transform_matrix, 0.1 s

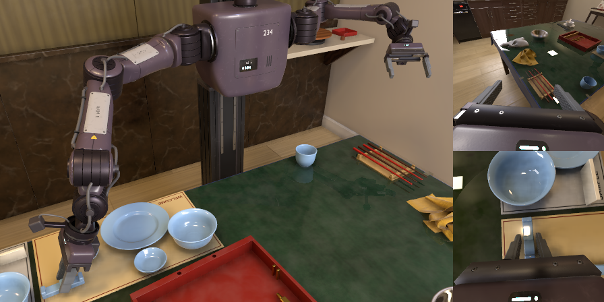R 463 -702 21, 0 -44 -90, -100 -1 0, 30. L 350 479 251, 74 -45 -50, -54 -84 -4, 110. Base. Camera 1118 -652 695, -75 41 -53, 48 88 0
right matrix: 0.004 -1.000 0.005 0.463 -0.896 -0.006 -0.445 -0.702 0.445 -0.002 -0.896 0.021; gripper: 0.030
left matrix: 0.403 -0.542 0.738 0.350 -0.297 -0.840 -0.455 0.479 0.866 -0.036 -0.499 0.251; gripper: 0.110
base: 0.000 0.000 0.000

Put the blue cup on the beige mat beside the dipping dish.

right matrix: 0.004 -1.000 0.005 0.463 -0.896 -0.006 -0.445 -0.696 0.445 -0.003 -0.896 0.036
left matrix: 0.402 -0.542 0.738 0.350 -0.297 -0.840 -0.455 0.479 0.866 -0.036 -0.498 0.251
